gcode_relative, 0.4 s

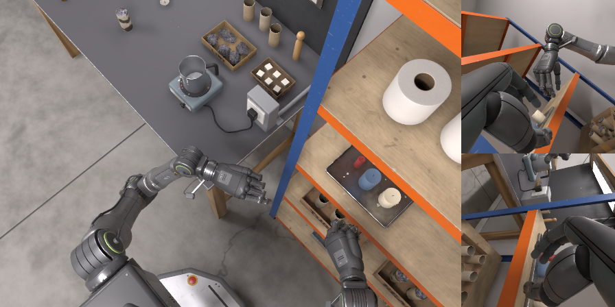R 628 -141 209, 68 -1 -73, 14 98 11, 40, tips 18 26 148, 28 85 149, 8 85 149, -12 48 79, -25 46 71. L 523 116 211, 47 -62 -63, -7 68 -73, 24, tips 18 -27 148, 18 -85 149, 8 -52 88, -12 -48 78, -25 -47 71. Camera 267 -63 1448, 22 26 -94, 74 -67 -2

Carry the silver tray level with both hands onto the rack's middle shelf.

T1 G91 G1 X-3.7 Y-4.2 Z2.0 A0.0 B0.0 C0.0 S40.2
T2 G91 G1 X0.0 Y-0.4 Z0.1 A0.0 B0.0 C0.0 S23.7
